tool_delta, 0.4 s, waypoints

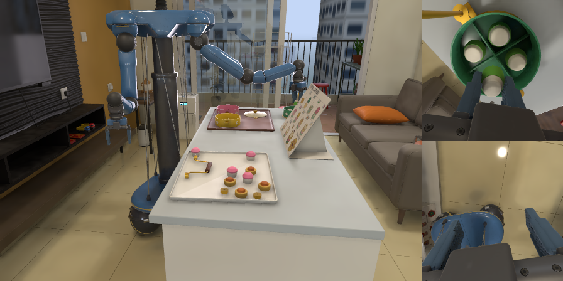R -486 554 1546, 1 100 -5, -98 0 -18, 94. L 545 442 1969, 5 100 -1, -61 3 79, 32. Base. Camera 1361, 0 34 94, 100 1 0

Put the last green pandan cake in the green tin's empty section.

R500500500 L474499514496503501498
